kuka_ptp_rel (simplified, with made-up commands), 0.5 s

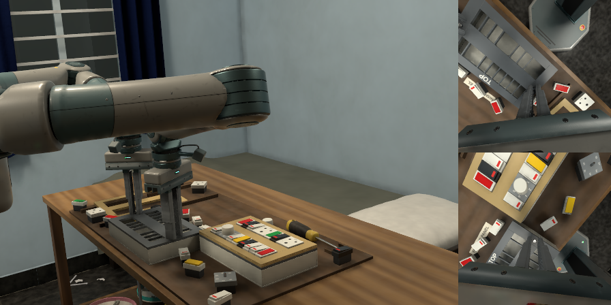R joints 94 31 -109 124 -97 74 158, 471 -109 67, 1 0 -100, -90 -44 -1, 16. L joints 92 33 -106 124 -97 77 -38, 474 117 67, 0 0 -100, -77 64 0, 8. Torso joints 672. Base. Camera -80 -1215 544, 53 81 -23, 83 -56 -6

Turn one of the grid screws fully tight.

R: PTP_REL {A1 0.60, A2 -0.03, A3 -0.03, A4 0.12, A5 0.57, A6 -0.04, A7 -0.02}
L: PTP_REL {A1 3.01, A2 -0.45, A3 -3.11, A4 0.52, A5 0.76, A6 -2.88, A7 -60.14}
L: GRIP(7.0)
SET_torso({t1 -4.0})
